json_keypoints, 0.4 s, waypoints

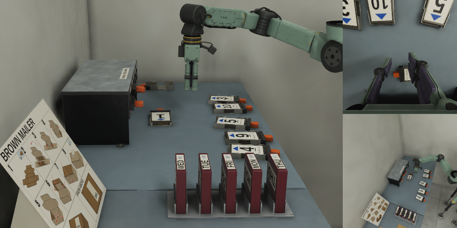R 735 63 118, 2 0 -100, -22 98 -1, 39. Base. Camera 412 1647 549, 23 -92 -32, -97 -24 0
{"arm": {"points": [732.1, 63.8, 238.0, 741.2, 34.6, 118.3, 728.4, 92.0, 117.7]}, "base": [0.0, 0.0, 0.000]}

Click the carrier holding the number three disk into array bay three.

{"arm": {"points": [616.5, -51.9, 223.1, 621.2, -80.8, 103.0, 612.5, -22.6, 103.1]}, "base": [-0.1, 0.0, 0.000]}
